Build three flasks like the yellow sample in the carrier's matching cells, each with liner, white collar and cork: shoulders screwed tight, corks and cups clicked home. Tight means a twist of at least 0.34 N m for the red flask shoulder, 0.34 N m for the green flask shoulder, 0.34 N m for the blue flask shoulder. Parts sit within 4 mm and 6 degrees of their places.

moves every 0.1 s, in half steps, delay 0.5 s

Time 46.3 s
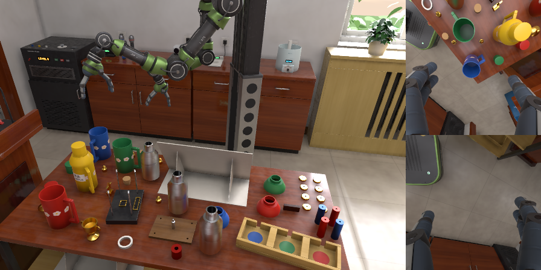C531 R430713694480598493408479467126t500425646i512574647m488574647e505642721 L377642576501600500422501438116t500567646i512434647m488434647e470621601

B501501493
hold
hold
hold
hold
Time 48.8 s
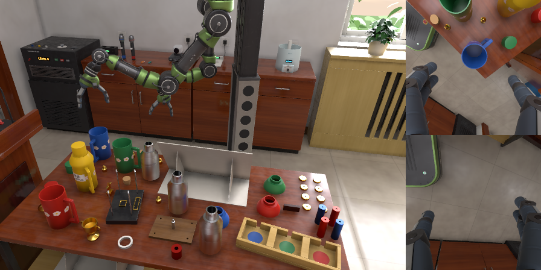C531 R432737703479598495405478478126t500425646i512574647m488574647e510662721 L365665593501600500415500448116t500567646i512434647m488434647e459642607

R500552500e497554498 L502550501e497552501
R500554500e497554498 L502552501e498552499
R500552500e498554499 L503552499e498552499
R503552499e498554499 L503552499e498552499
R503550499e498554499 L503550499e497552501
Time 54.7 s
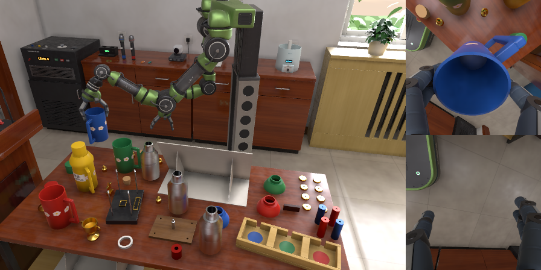C531 R432762703479598495405478478126t500425646i512574647m488574647e510691721 L363683594500600500414500449087t500552645i512448647m488448647e455668607

hold
hold
hold
hold
hold
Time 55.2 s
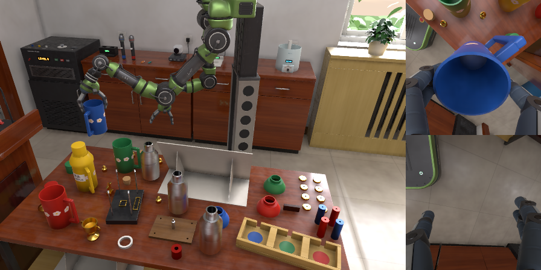C531 R432751703479598495405478478126t500425646i512574647m488574647e510680721 L363671594499600500414500449087t500552645i512448647m488448647e455656607

B498501497
B489506485
L504496500 B476513467
R505496499 B464520450
B457524440
B454526437
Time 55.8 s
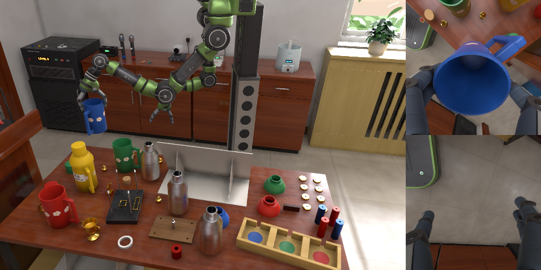C531 R432750703479598495405479479126t500425646i512574647m488574647e510679721 L363671594499600500414500449087t500552645i512448647m488448647e455655607

B458524443
B468518455
B482510474
hold
hold
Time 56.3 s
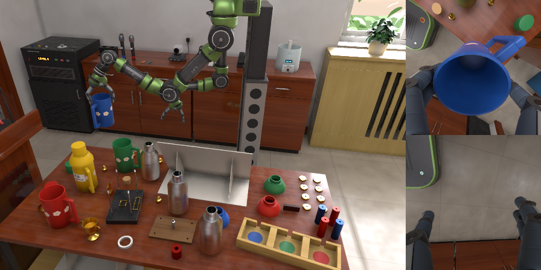C531 R454750710478598498403478493126t500425646i512574647m488574647e531679717 L370670613499600500408499462087t500552645i512448647m488448647e462655611

hold
hold
hold
hold
hold
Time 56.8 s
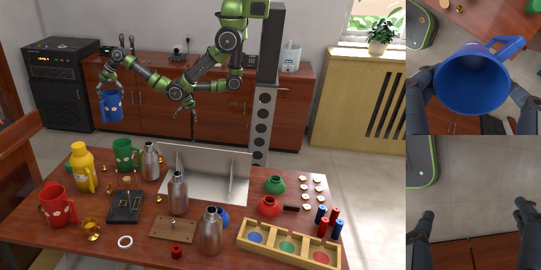C531 R471750712478598501402478503126t500425646i512574647m488574647e551679710 L377670624499600500404499472087t500552645i512448647m488448647e469655614

R500500500
hold
hold
hold
hold
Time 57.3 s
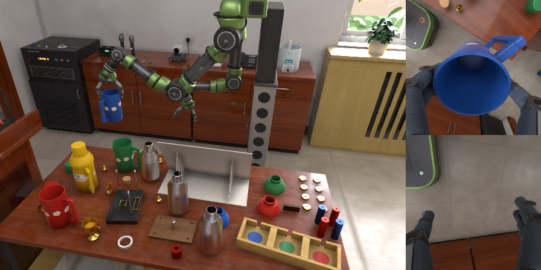C531 R471750712478598501402478503126t500425646i512574647m488574647e551679710 L377670625499600500404499472087t500552645i512448647m488448647e469655614

hold
L502484473500496500500
L501472443500490500500
L506464405500482500500
L512468380500476500500
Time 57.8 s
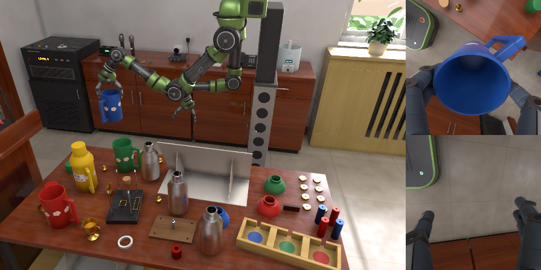C531 R470750713478598501402478503126t500425646i512574647m488574647e551679710 L376671625500600500404500472087t500552645i512448647m488448647e469655614

L522474365500474500500
L528478359500472500500
L534480360500470500500
L540480362498468499500
L546480365498468499500
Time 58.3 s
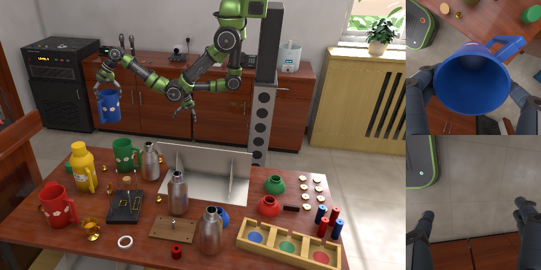C531 R470750713479598501402478503126t500425646i512574647m488574647e551679710 L376667616500600500406500466087t500552645i512448647m488448647e468654611

L552480366498468499500
L559482370500466500500
L563482370500466500500
L568482373500464500500
L572482375498464499500
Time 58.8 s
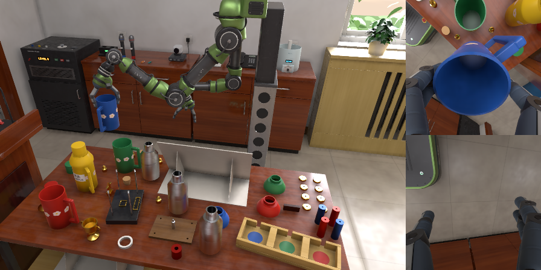C531 R471750712478598501402478503126t500425646i512574647m488574647e551679710 L382663587499600501415500448087t500552645i512448647m488448647e468656600

L576482380498464499500
L581484383498464499500
L585484385498462499500
L590484388498462499500
L592482392500462500500
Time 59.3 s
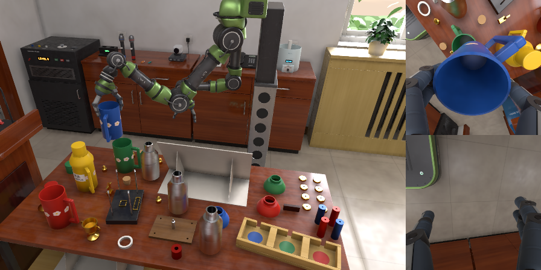C531 R471750712478598501402478503126t500425646i512574647m488574647e551679710 L394660560499600501430500429087t500552645i512448647m488448647e472658589

L598482395500460500500
L600484398500460500500
L603484400498460499500
L606486404498460499500
L609486406498458499500
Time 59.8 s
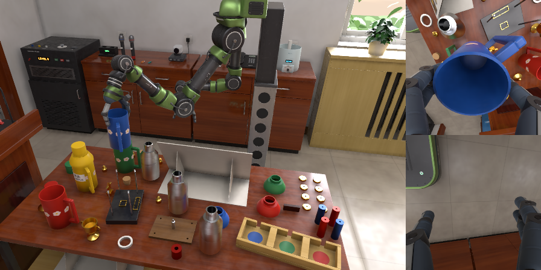C531 R470750712478598501402478503126t500425646i512574647m488574647e551679710 L410657536499600500451500413087t500552645i512448647m488448647e477659579

L612488410499458497500
L617488413499458497500
L618490416499458497500
L622492420498456499500
L622494425498454499500
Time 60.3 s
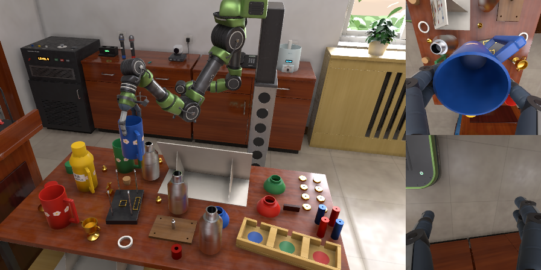C531 R470750712478598501402478503126t500425646i512574647m488574647e551679710 L430654515499600500477500403087t500552645i512448647m488448647e483659569

L624498428498454499500
L627500432498454499500
L629502436498452499500
L629506440498452499500
L627510444500452500500
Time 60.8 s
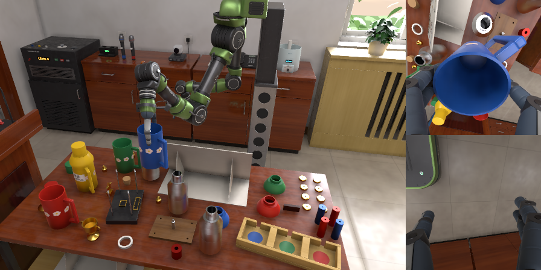C531 R470750712478598501402478503126t500425646i512574647m488574647e551679710 L453653497500600500507500400087t500552645i512448647m488448647e491659560

L625514447501452498500
L622516452501452498500
L619520458498452499500
L617524461498452499500
L612528465498452499500
